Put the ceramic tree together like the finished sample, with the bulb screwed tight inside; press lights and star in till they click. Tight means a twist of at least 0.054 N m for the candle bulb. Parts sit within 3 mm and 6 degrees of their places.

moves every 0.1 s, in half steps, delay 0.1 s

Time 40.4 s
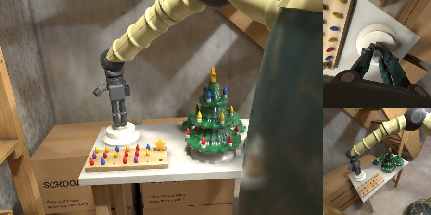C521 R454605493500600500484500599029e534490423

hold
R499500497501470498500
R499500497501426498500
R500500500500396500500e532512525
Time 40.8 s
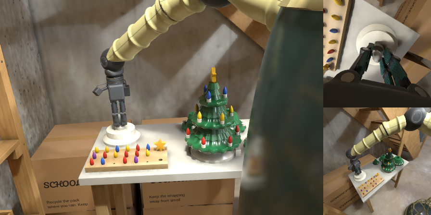C521 R454604494500600500479500598028e534490424

R502500501500388500500
R502500501500388500500
R499500497501388498500e528520524
R498500499501388498500
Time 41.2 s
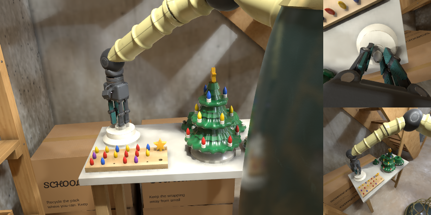C521 R454604494500600500414500552028e541493429

R502502501498390499500
R500500500498392499500
R499500497500392500500e521520519
R500500500500392500500
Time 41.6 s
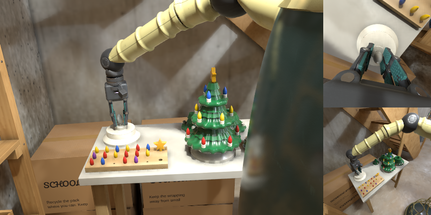C521 R454604494500600500404500471028e546497433

R502502501501394498500e522524518
R500502500501394498500e525532521
R499500497500392500500
R501500498500392500500
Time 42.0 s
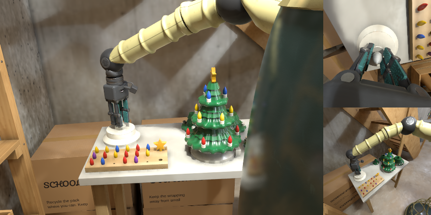C521 R454604494500600500455500411028e551503437

R500498500500392500500e515520511
R498500499501392498500
R500502500501394498500e511522510
R500500500498396499500
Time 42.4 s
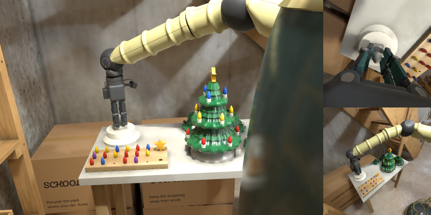C521 R454604494500600500534500406028e554507439

R501498498498398499500
R501500498500398500500e510518509
R498500499500396500500
R500500500501398498500e508520507
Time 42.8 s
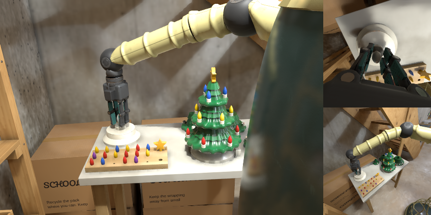C521 R454604493500600500590500457028e556511441

R500500500501398498500
R501502498500418500500
R500500500500458500500
R498498499500488500500
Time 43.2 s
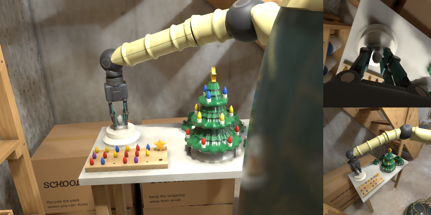C521 R454605494500600500596500527028e558514442

R498498499
hold
R500500500500500500488
hold
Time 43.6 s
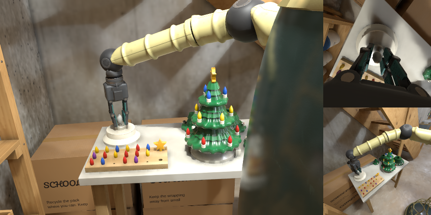C521 R454604494500600500595500533028e558514442

hold
hold
R501498498500520500500
R501498498500560500497
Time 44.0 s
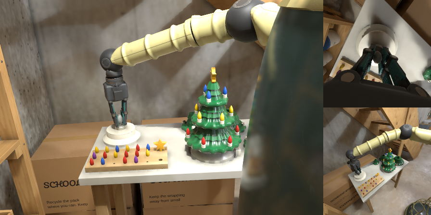C521 R454604494500600500594500533018e558514442

R501498498500592500497
R501498498502602501500
R501498498502604501500
R501498498500606500500e492482491
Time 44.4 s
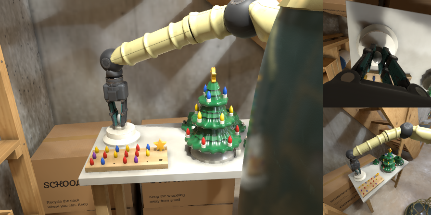C521 R454605494500600500597500475018e556511441

R501498498500606500500
R501498498500608500500
R501498498500606500500e490482491
R501498498502606501500
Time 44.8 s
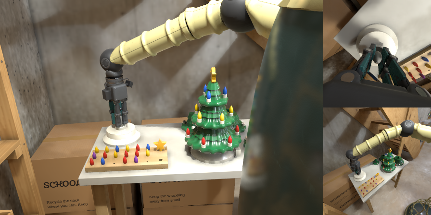C521 R453605494500600500558500418018e553507439

R503498499502608501500
R503498499500608500500e485482489
R501498498500608500500
R501498498500608500500
